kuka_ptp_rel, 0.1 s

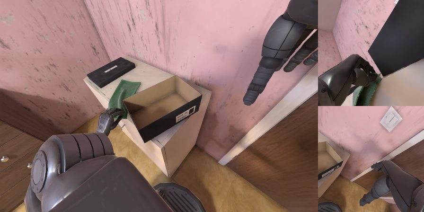R joints 141 10 -79 104 -83 100 -86, 364 52 344, 0 0 -100, 100 0 0, 96, tips 15 -12 123, 21 106 124, 4 106 125, -13 107 122, -28 104 102. L joints -43 -5 51 123 163 -34 -126, 222 481 26, 87 29 -40, -38 -12 -91, 1, tips 15 -38 125, 21 -54 126, 4 -53 125, -12 -51 121, -28 -54 109. Torso joints 185. Camera 128 59 484, 42 50 -76, 68 -72 -11

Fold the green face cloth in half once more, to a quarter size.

L: PTP_REL {A1 -0.99, A2 0.32, A3 -0.07, A4 0.45, A5 -0.10, A6 -0.27, A7 0.63}
L: GRIP(6.2)
L: SET_thumb({thumb_x -0.3, thumb_y 2.1, thumb_z -0.7})
L: SET_index({index_x 0.1, index_y -2.3, index_z -0.5})
L: SET_middle({middle_x 0.4, middle_y -2.6, middle_z -0.3})
L: SET_ring({ring_x 0.0, ring_y -2.2, ring_z -0.3})
L: SET_little({little_x 0.1, little_y -1.7, little_z -0.2})
